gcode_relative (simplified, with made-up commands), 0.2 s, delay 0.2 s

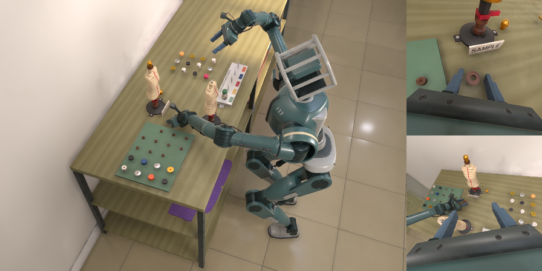R 433 -258 399, 72 12 -68, 17 -99 0, 77. L 638 -106 17, 52 -51 -68, -70 -71 0, 47. Base. Camera 364 1243 1585, 5 -62 -78, -100 -8 0

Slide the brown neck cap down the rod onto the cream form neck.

T2 G91 G1 X0.1 Y0.7 Z0.1 A0.0 B0.0 C0.0 S0.3
